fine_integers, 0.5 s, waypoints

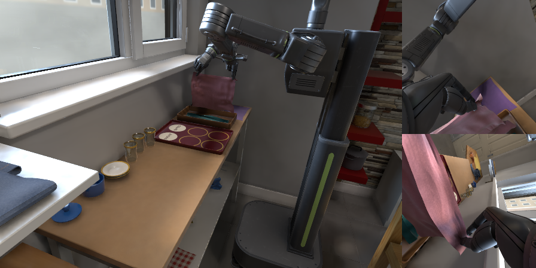R 574 -130 244, 53 1 -85, -1 100 0, 0, tips 13 29 105, 14 41 105, 5 38 53, -9 36 47, -18 35 42. L 375 -129 255, -1 -20 -98, -4 98 -20, 0, tips 12 -31 105, 14 -42 105, 5 -38 53, -8 -36 47, -18 -35 43. Base. Camera 114 1102 514, 29 -86 -43, -94 -34 5
57435,-12990,24370,-64,25875,83,0,1251,2886,10472,1437,4054,10472,524,3807,5264,-881,3584,4690,-1832,3484,4246,37501,-12918,25455,562,-31160,3123,0,1204,-3126,10548,1407,-4224,10525,544,-3774,5299,-835,-3571,4689,-1827,-3532,4284,0,0,0

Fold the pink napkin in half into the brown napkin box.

57771,-17780,23837,-80,25828,-10,0,1462,4827,9715,1860,2171,9497,522,3809,5254,-852,3562,4708,-1787,3445,4273,37835,-17731,25124,576,-31197,3215,57,1523,-5433,9578,1838,-2216,9545,546,-3749,5325,-877,-3515,4745,-1799,-3533,4282,-5,-15,-1
